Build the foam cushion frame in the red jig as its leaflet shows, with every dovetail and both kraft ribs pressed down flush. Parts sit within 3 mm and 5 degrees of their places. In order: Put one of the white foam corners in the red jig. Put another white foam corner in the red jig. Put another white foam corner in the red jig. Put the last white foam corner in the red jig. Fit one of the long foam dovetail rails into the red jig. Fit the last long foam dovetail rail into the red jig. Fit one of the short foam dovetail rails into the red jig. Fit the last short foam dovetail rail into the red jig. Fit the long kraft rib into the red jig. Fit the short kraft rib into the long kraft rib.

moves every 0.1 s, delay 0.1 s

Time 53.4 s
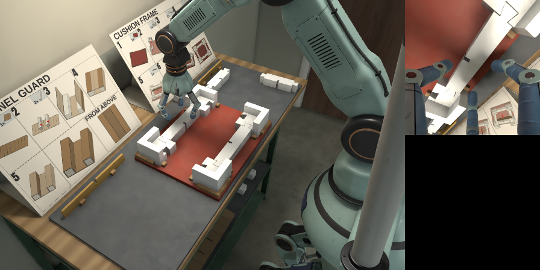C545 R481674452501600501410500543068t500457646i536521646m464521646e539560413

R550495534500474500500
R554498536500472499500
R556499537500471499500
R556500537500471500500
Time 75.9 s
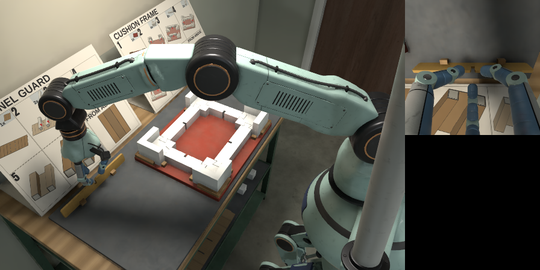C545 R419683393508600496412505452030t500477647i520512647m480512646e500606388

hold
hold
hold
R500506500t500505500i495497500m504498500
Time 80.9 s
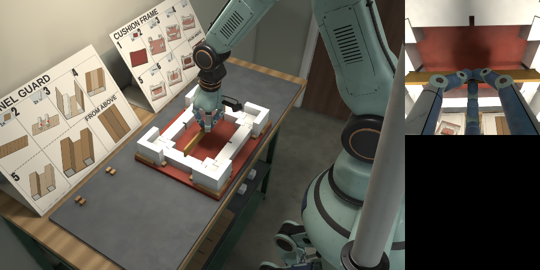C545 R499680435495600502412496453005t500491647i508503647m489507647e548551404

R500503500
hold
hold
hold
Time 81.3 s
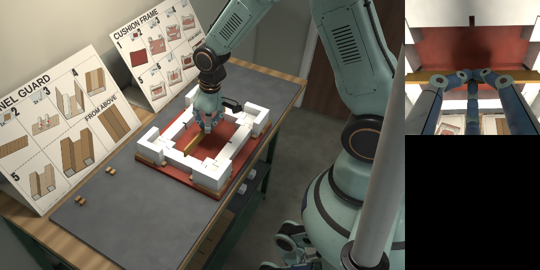C545 R499681435495600502412496453005t500491647i507503646m489507647e548552404

R500505500500500501500
R501509500501500502500
R501512500
R501512500
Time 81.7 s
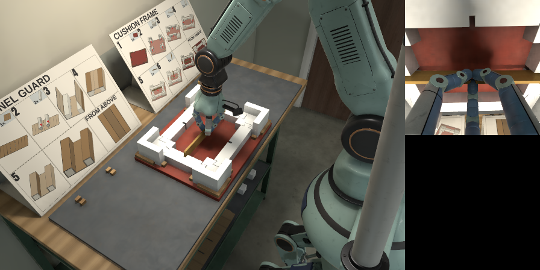C545 R499685435493600502412495453005t500491647i507503646m489507647e546553405

R500510500
R500507500
hold
R500501500
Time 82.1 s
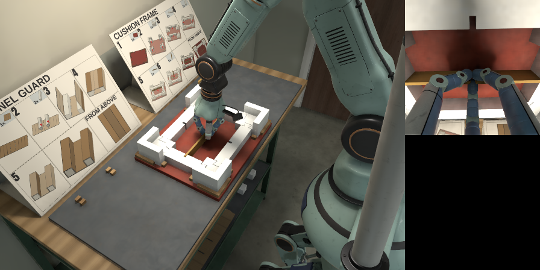C545 R499688435493600503412495453004t500491647i507503646m489507647e545554407

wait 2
Rt500501499i498500499m503497498
R500502500i499500500m501499500
Rt500499500i501501500m499501500
R500500500t500497500i503502500m497502500
R500491500t500494501i505503500m496503500
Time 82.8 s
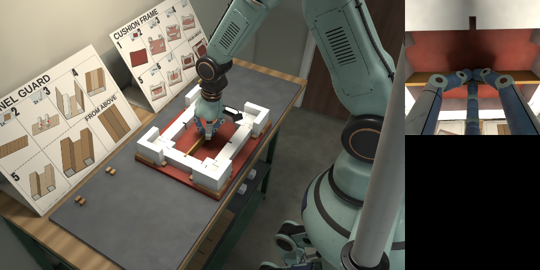C545 R499688435493600502412495453006t500490647i508504646m488508648e545554407

R500480502t500485500i513508500m488506499
R500468509t500488500i511507501m492504500
R499462520i508505500m496502499
R499471539500500499500t500498500
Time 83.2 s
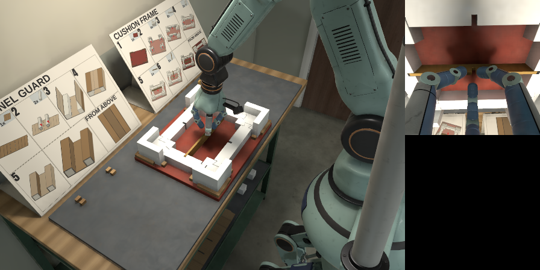C545 R499678437493600503412495453030t500477647i518510647m479512647e552549404

R498485555i501501500m501499500
R498496565499500498500
R498500569499499498500
R498501570500499498500
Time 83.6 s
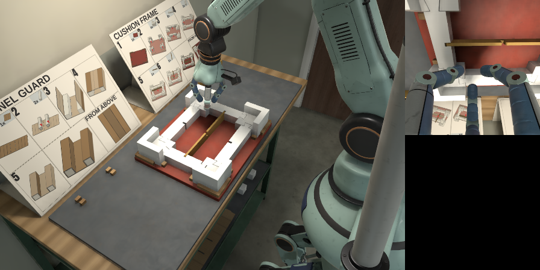C545 R499671462495600501412496453031t500476647i520511647m480512647e549556415

R499501569
R498501568501500499500
R498501568501500499500
R498502567501500498500
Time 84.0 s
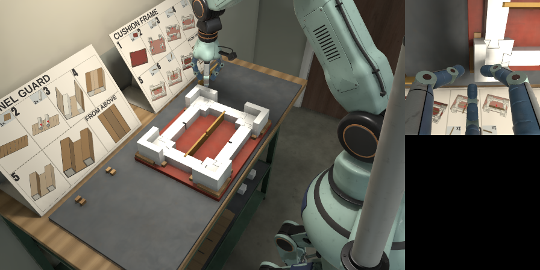C545 R499671492497600501412498452031t500476647i520512647m480511647e544569432

R499504563
R499515547
R499525529500500500500
R499528514
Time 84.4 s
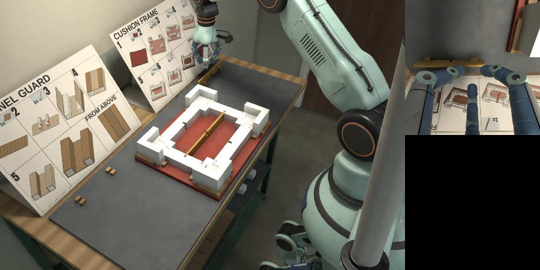C545 R499676515499600500412499452031t500476647i520512647m480511647e542587446

R499524504501500500500
R499513500
hold
hold
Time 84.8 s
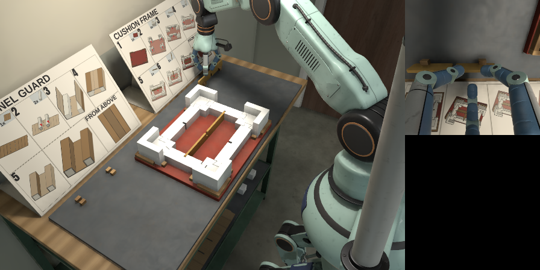C545 R499684517500600500412500452031t500476647i520512647m480511647e541591448

R501506500t500506500i496497500m505497500
R501513500
R501516500t500506500i495497500m505497500
R500514500t500506500i495498500m505497500
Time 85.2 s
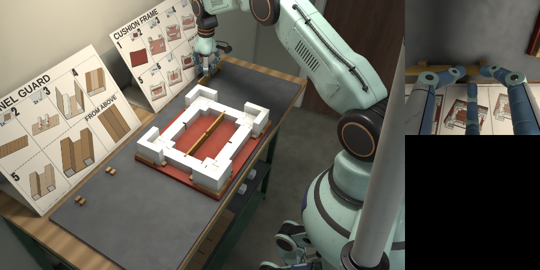C545 R499687518499600501412500452022t500481647i517509647m483509647e541593449

R500510499t500506500i495498500m505497500
R500505500t500506500i495497500m505497500
R500502500t500506500i495497500m505497500
Rt500501500i495497500m501499500
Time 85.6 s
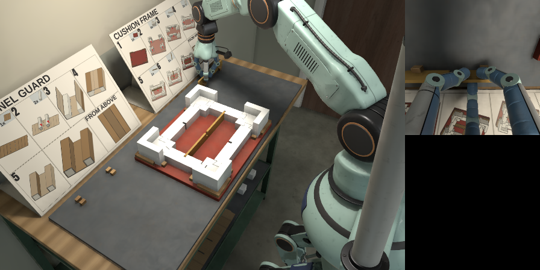C545 R499691518499600501412500452011t500488647i512507647m488507647e540594449

Rt500500499i495497499m501500499
Ri494497499
Ri494497499
Rt500504499i496499498m506497498
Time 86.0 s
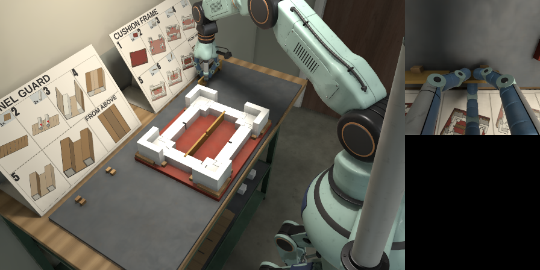C545 R499691517499600501412500452008t500488647i508504647m487507647e540594449

R500499500
R500491500
R500481499500501500500
R499468490500506500500
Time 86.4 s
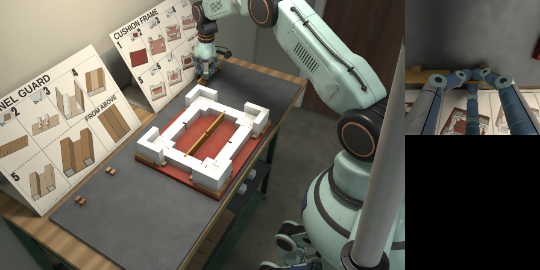C545 R499688517499600501412500452006t500490647i508503647m488507648e541592448

R498458478500513500500
R495454460500522500500m505497497
R494457446500531500500
R494471438500536500500
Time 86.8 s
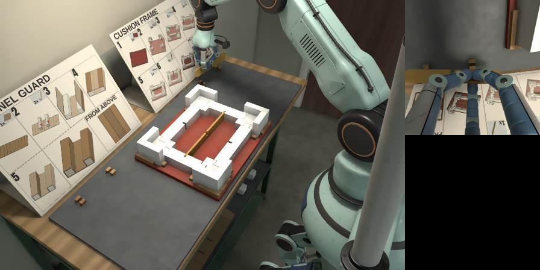C545 R497671505499600502403499476006t500490647i508503647m488507648e543572435

R493485434499538500500
R493494434499538500500
R493498434500538500500
R493500434500538500500
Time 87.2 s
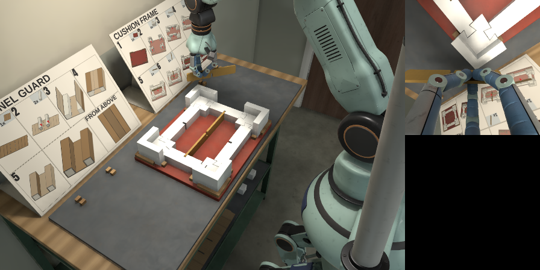C545 R494664477499600503405498532006t500490647i508503647m488507647e546558417

R493500434500538500500
R493501438500536500500
R494504444499533500500
R495515458499525500500
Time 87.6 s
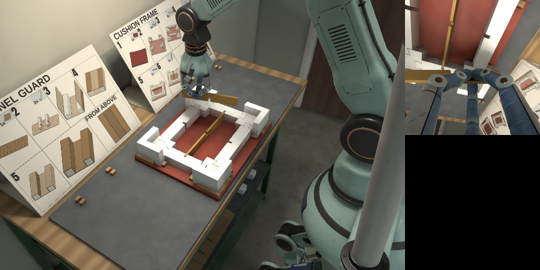C545 R491665449500600505436496577006t500490647i508503647m488507647e548552405

R497525475499515500500
R499527489499507500500
R500522497
R500512500
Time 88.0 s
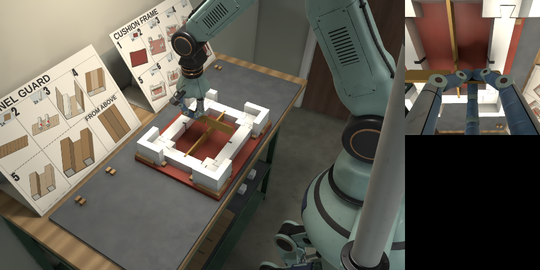C545 R490675439501600504453497588006t500490647i508503647m488507647e544554405

R500504500
hold
hold
R499505499501500497500
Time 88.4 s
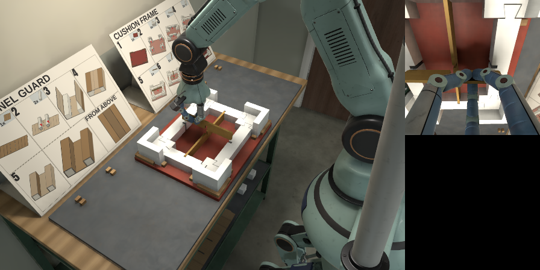C545 R490677439501600504452497588006t500490647i508503647m488507647e543555406

R498510498502501494500
R498508499501501495500
R499504500
R500502500
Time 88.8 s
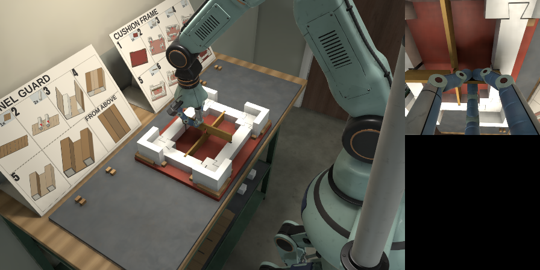C545 R489680439507600505453499588006t500490647i508503647m488507647e539557406

R501503500
R500504500
R500505500
hold
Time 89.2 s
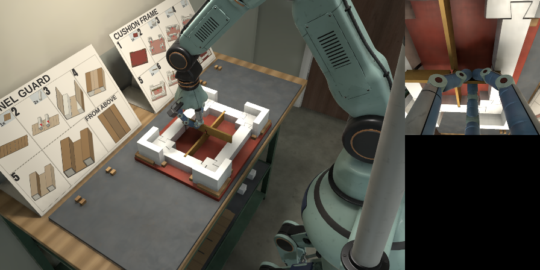C545 R489681439507600505453499588006t500490647i508503647m488507647e539558407

hold
hold
R500505500
R500510500
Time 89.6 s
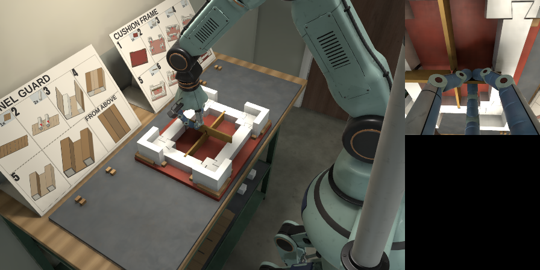C545 R489682439507600505453499588006t500490647i508503647m488507647e538558407

R500512500
R500512500501500500500
R500510500
R500507500
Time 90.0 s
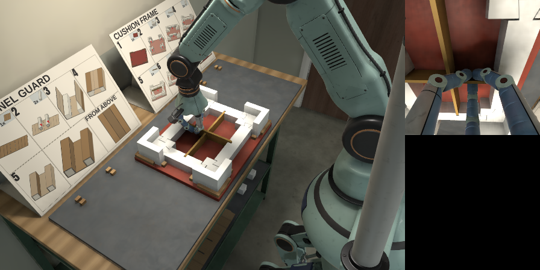C545 R489687439507600506453498588006t500490647i508503647m488507647e536561408

R500504500
hold
hold
R501502500t500501499i499500499m502498499
Rt500499500i500500501m501500500
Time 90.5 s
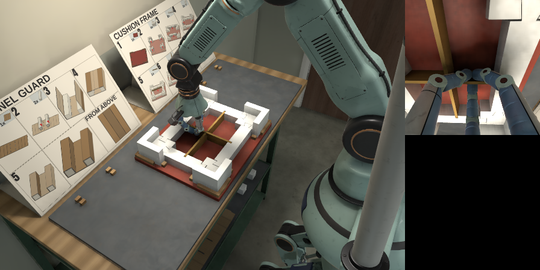C545 R489688439507600506453498588005t500491646i508503646m488507647e535561408

R500502500t500497500i502501500m498501500
R500500500t500495500i504502500m496502500
R500493500t500489500i511507499m491505499
R501483500t500479500i521513500m482511499
